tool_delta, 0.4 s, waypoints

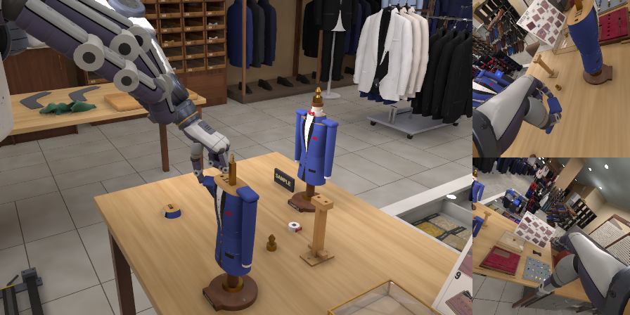R -105 91 238, 32 94 12, 88 -34 33, 96, tips 15 -12 123, 21 106 124, 4 106 125, -13 107 122, -28 104 102. L -57 438 868, 2 100 -6, -95 4 32, 22, tips 16 -22 124, 16 -72 125, 7 -45 62, -11 -42 56, -22 -42 51. Camera 1458, 0 40 92, 100 0 0

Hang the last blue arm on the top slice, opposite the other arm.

R500500501500500500500t500500500 L560463435494550539485t502478494i502522494m500501501r500500500l501500500
